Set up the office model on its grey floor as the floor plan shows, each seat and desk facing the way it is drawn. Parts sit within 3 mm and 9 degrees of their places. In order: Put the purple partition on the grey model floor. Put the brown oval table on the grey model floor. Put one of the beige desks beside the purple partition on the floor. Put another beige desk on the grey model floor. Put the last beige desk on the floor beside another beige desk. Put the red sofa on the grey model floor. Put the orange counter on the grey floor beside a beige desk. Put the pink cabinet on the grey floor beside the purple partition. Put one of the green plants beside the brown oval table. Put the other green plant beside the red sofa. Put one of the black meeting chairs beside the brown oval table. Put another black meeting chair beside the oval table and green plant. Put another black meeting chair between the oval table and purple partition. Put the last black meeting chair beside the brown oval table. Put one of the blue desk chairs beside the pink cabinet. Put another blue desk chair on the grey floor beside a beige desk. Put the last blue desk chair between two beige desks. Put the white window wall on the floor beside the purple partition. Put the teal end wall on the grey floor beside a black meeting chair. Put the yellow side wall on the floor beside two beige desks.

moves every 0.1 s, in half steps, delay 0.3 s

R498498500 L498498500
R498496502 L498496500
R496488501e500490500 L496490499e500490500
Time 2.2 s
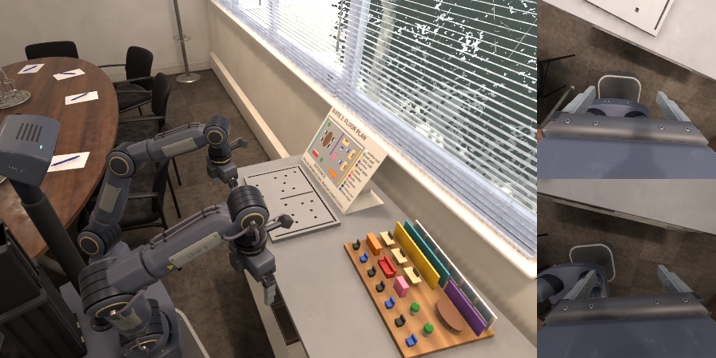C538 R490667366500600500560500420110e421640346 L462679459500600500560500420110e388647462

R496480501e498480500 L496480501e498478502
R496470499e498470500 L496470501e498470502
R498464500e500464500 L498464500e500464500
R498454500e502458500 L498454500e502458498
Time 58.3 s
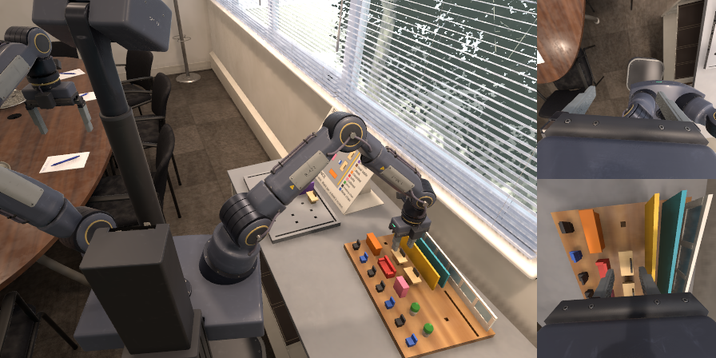C538 R607721434500600500597500523044e547611438 L361615451500600500600500508110e346583379

R500532498e509524509
R500522498
R498510500
hold
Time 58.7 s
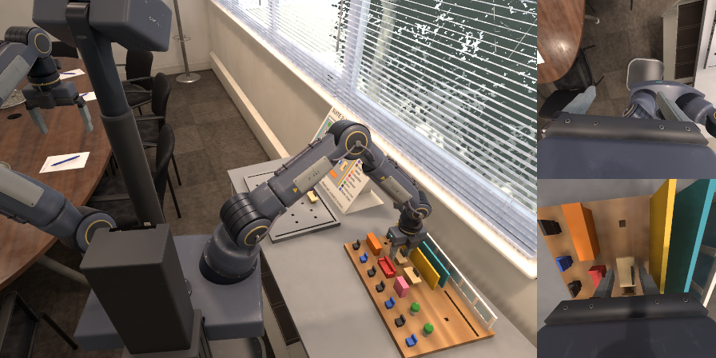C538 R607730434500600500597500523044e551617439 L361615451500600500600500509110e346583379

hold
hold
R498498498500500500460
R498498498500500500460
R500498498500500498460
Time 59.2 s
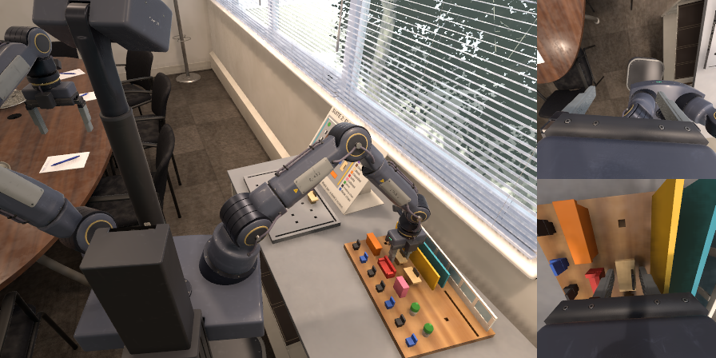C538 R607732434500600500597500523044e551619440 L361615451500600500600500508110e346583379

R500498500500500498461
hold
hold
R498496500
hold
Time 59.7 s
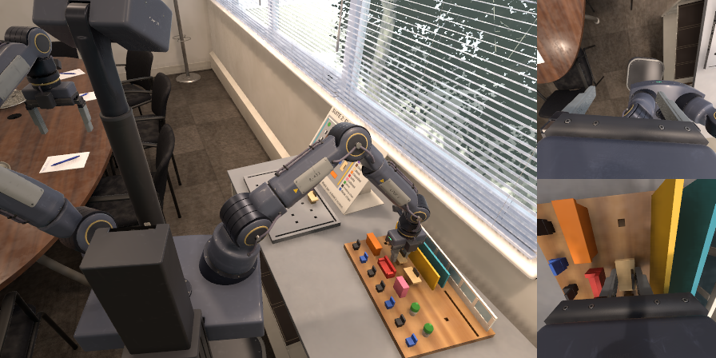C538 R607732434500600500597500523029e551618440 L361615451500600500600500508110e346583379

R498486500
R498472500
R489450507
R475430519
R450430538500510502500
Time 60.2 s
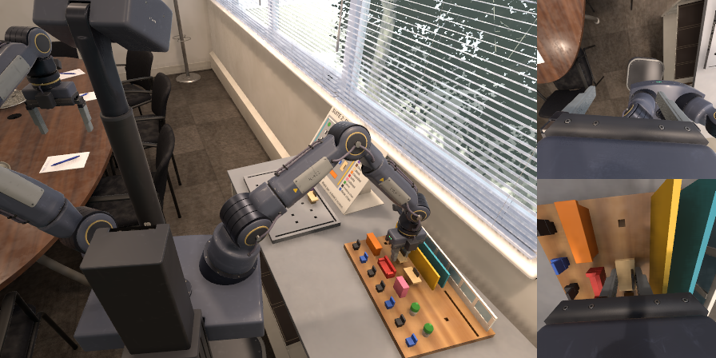C538 R607730434500600500597500523029e551618440 L361615451500600500600500508110e346583379

R423452560500526502500
R405472576500544500500
R400488579500560500500
R399496575500568502500e431474549
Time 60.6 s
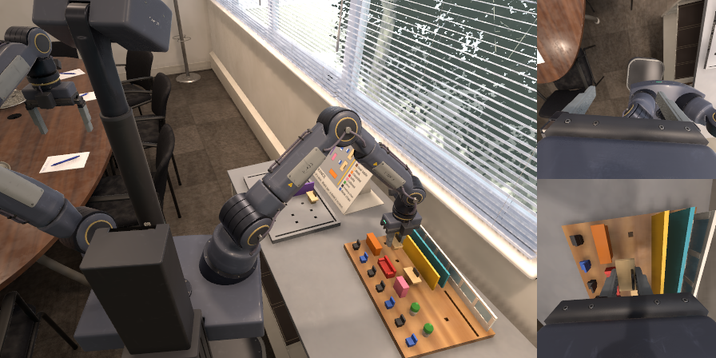C538 R599717440500600500598500518029e543607440 L361615450500600500600500509110e346583379

R393500572500572502500
R390500568500572500500
R387498561500572500500
R383498557502572502500
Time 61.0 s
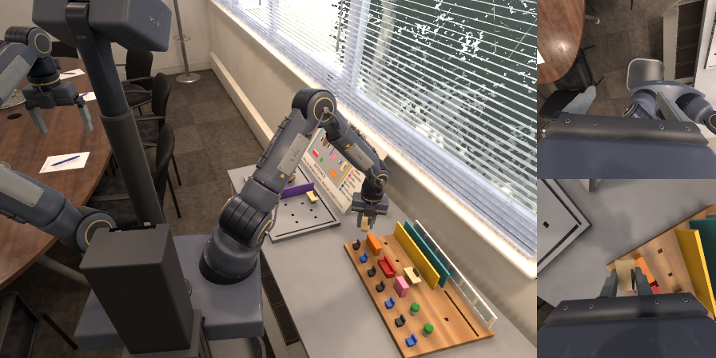C538 R574715459500600500594500466029e524597451 L361615451500600500600500508110e346583379

R382498551502572502500e407488532
R379502546500570500500
R377508544500564500500
R392524536502546500500
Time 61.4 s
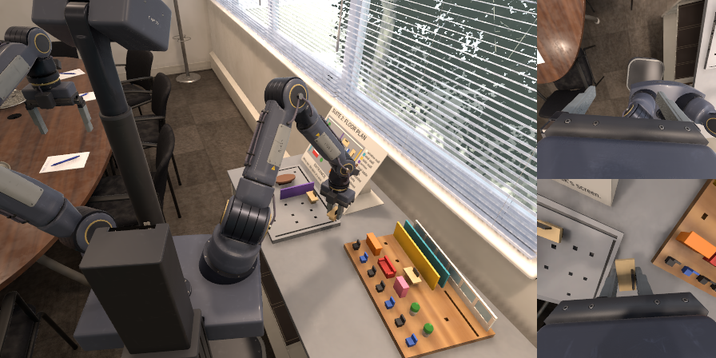C538 R550715472500600500563500422029e505593458 L361615451500600500600500508110e346583379

R416542527502524500500
R445550519500508502500
R477542507
R494528499
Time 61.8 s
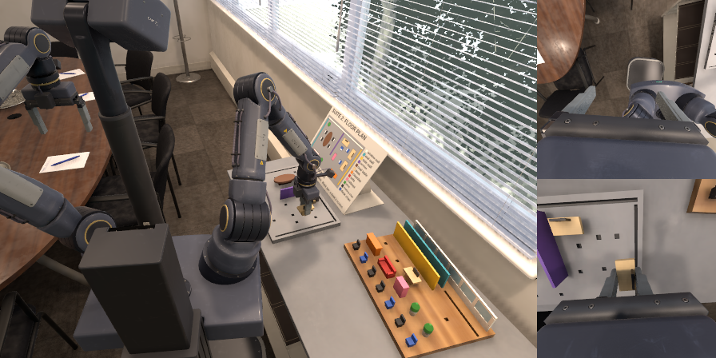C538 R526720480501600501533500406029e488595465 L361615451500600500600500508110e346583379

R500510498
hold
hold
hold
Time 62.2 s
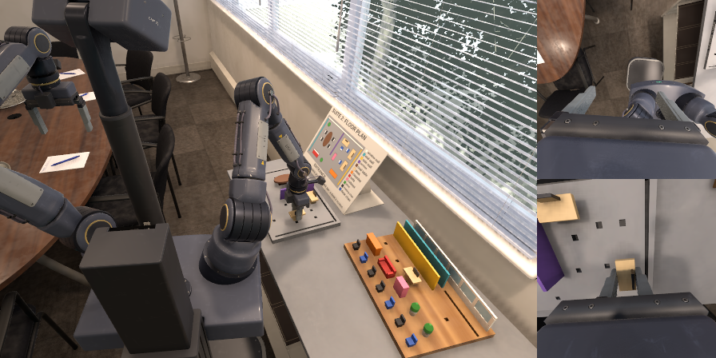C538 R523727481500600500532500405029e490599468 L361615451500600500600500508110e346583379

hold
hold
R502500498
hold
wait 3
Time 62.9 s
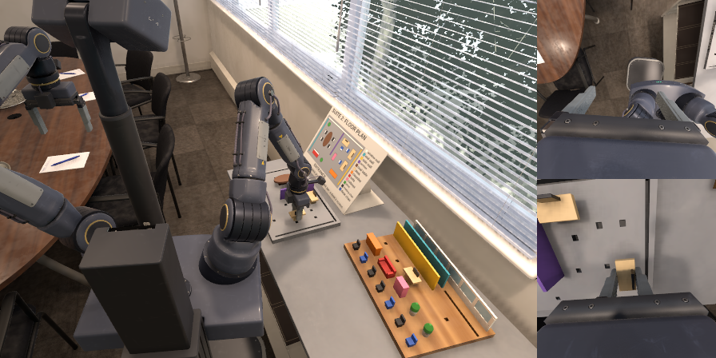C538 R524727481500600500532500405029e490599468 L361615451500600500600500508110e346583379

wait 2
R500504498
R498510498
R498512498
R500512498
R500514498
R500516498
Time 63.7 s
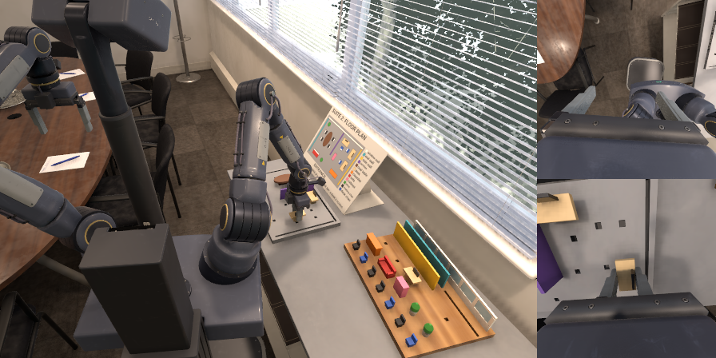C538 R523729481500600500532500405029e491600469 L361615451500600500600500508110e346583379

R500510498
hold
hold
R500500498500500500515
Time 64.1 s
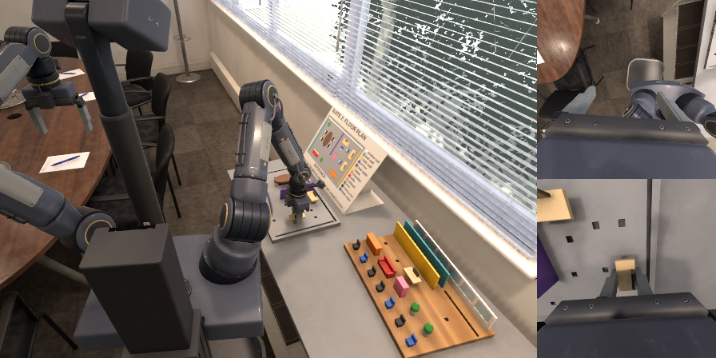C538 R523732481500600500532500405029e493602470 L361615451500600500600500508110e346583379

hold
hold
hold
hold
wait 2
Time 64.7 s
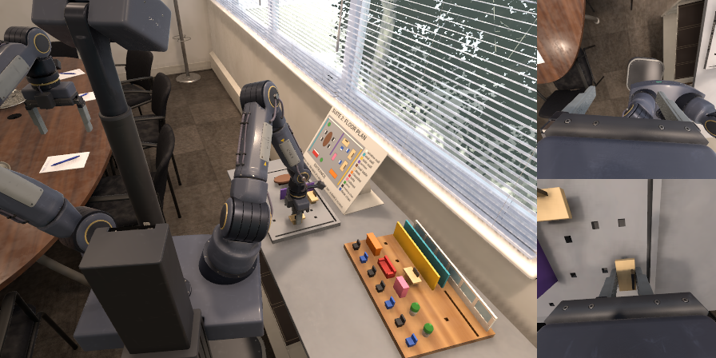C538 R523732481500600500533500405043e493602471 L361615451500600500600500508110e346583379

hold
R500480500
R502458498e474476482
R509432491e468458465
R523416481e476450452
R552422459500494500500e507452446
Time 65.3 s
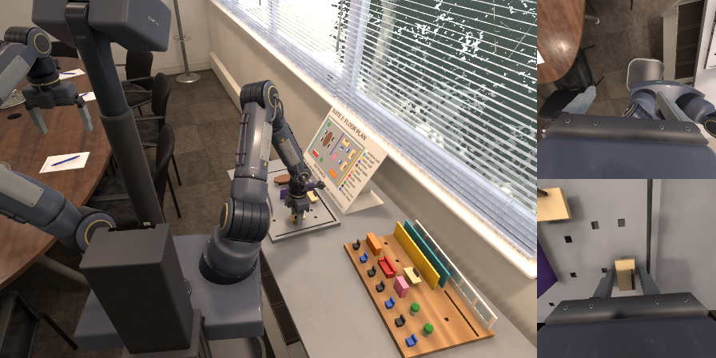C538 R524729481500600500533500405044e490599469 L361615451500600500600500508110e346583379

R579442438500482500500e543462447
R595466426500466500500e573474451
R601482423500450500500e587486455
R604492421500440500500
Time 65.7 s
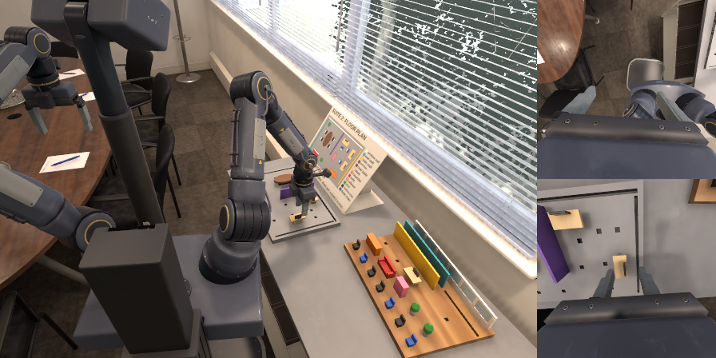C538 R532713475500600501536501407044e492589457 L361615451500600500600500508110e346583379

R600498421498438500500
R604500419498436498500
R601500423500438498500
R604498421500438498500
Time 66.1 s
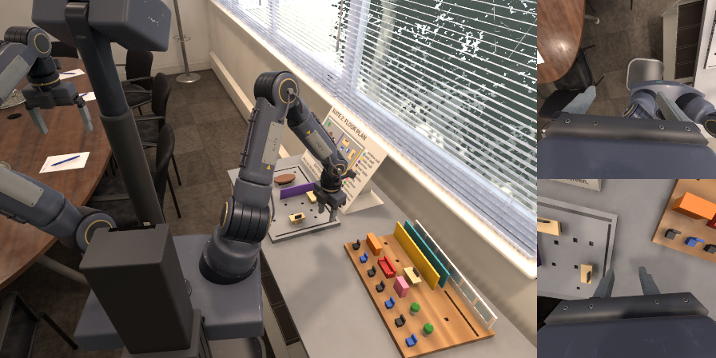C538 R553710459499600501568501427044e512588448 L361615451500600500600500508110e346583379

R599498423500440500500
R600498421500438500500
R600500421500438498500e564538476
R600502421500442498500
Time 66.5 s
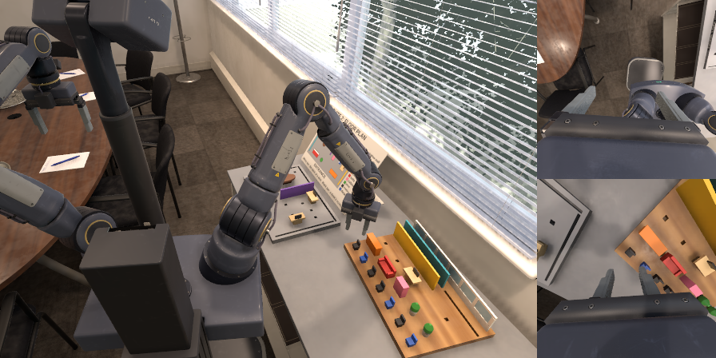C538 R576710442500600500594500466044e528592440 L361615451500600500600500508110e346583379

R599504423500448498500
R588506431500464498500
R573510441500482498500
R546518462500492498500
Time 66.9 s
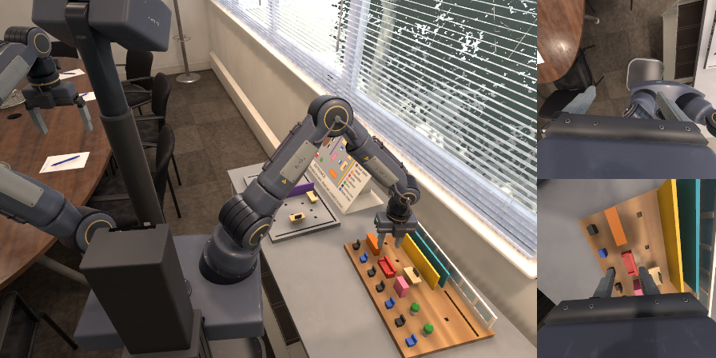C538 R598710425499600500599501510044e542602434 L361615451500600500600500508110e346583379

R519522482
R505514497
hold
R498498500
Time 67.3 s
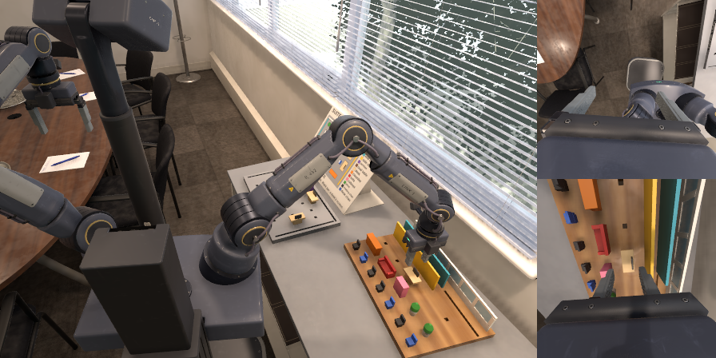C538 R611714415500600500597500524044e550610430 L361614450500600500600500508110e346583379

hold
hold
hold
R496498499
R496498501
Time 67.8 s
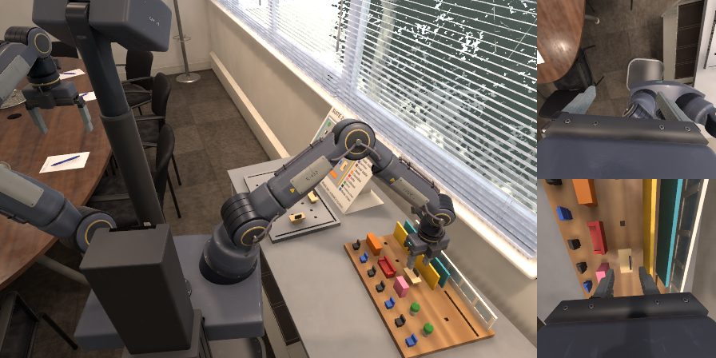C538 R612715414500600500597500523044e550610430 L361615451500600500600500508110e346583379

hold
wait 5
R498512498
R498526498
R500540498
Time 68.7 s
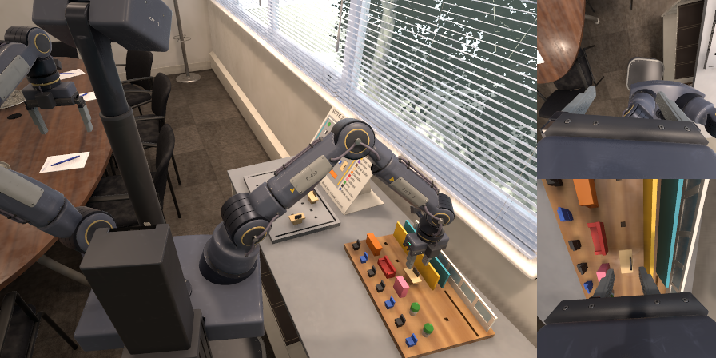C538 R611715415500600500597500523044e550610430 L361615451500600500600500508110e346583379

R500548500
R498550500
R498544500
R498532498
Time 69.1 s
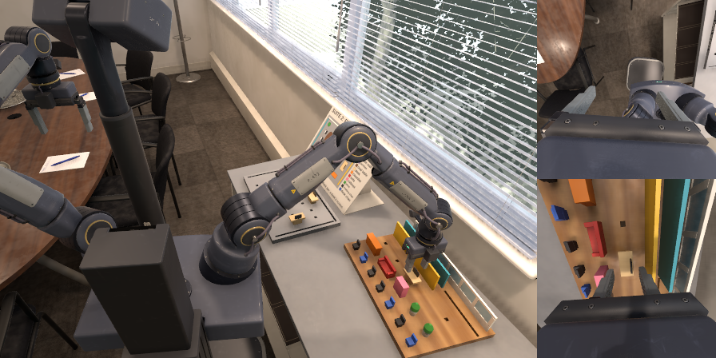C538 R612722414500600500597500523044e553615430 L361615451500600500600500508110e346583379

R498520498
hold
R500500500
hold
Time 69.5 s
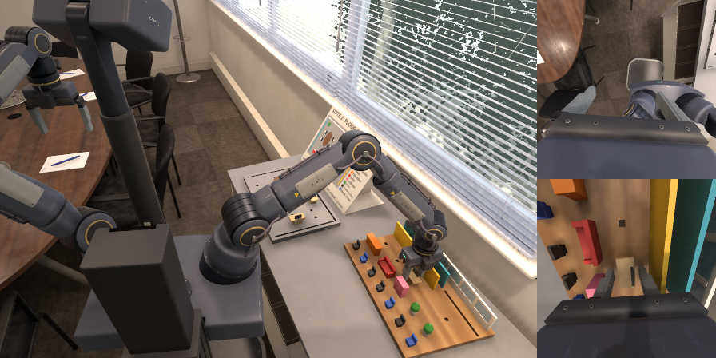C538 R611731414500600500597500523044e556620430 L361615451500600500600500508110e346583379

hold
R498498498500500500460
R498498498500500500460
R498498500500500500460
hold
R498498500500500500467
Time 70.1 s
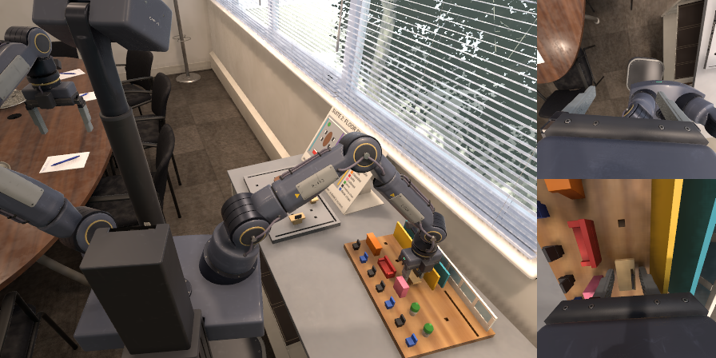C538 R612732414500600500597500523044e556620430 L361615451500600500600500508110e346583379

hold
hold
hold
R498494498
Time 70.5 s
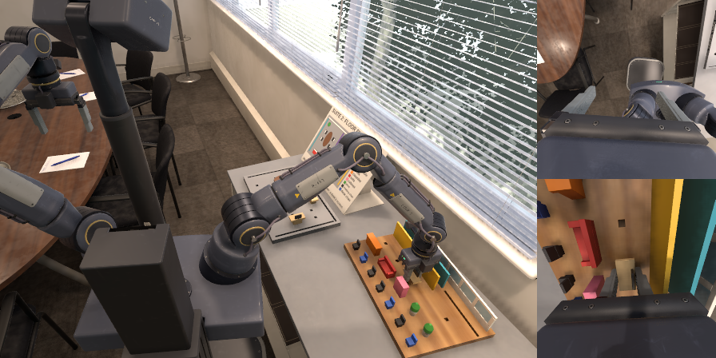C538 R611732414500600500597500523029e556620430 L361615451500600500600500508110e346583379

R498480498e493492507
R498464502
R488444511
R474432525500502500500
R451438550500512500500
R430458573500522502500
